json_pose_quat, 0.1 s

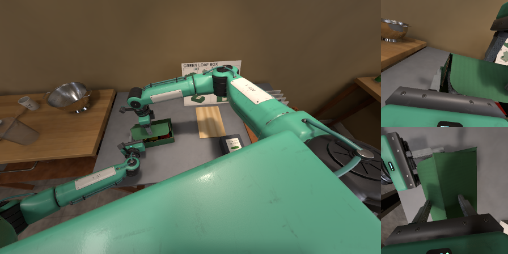R 562 39 159, -8 1 -100, 98 -16 -8, 70. L 583 139 113, 98 -14 -17, -13 -99 3, 18. Base. Head -22 57. Camera 121 -25 758, 50 -21 -84, -38 -93 0
{"right": {"position": [0.562, 0.039, 0.159], "rotation": [0.030, -0.762, -0.646, 0.024], "gripper": 0.070}, "left": {"position": [0.583, 0.139, 0.113], "rotation": [0.054, 0.765, -0.042, 0.640], "gripper": 0.018}, "base": [0.000, 0.000, 0.000], "head": [-0.387, 0.995]}

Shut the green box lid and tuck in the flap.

{"right": {"position": [0.562, 0.039, 0.157], "rotation": [0.029, -0.763, -0.645, 0.023]}, "left": {"position": [0.578, 0.139, 0.113], "rotation": [0.052, 0.773, -0.044, 0.630]}, "head": [-0.385, 0.994]}
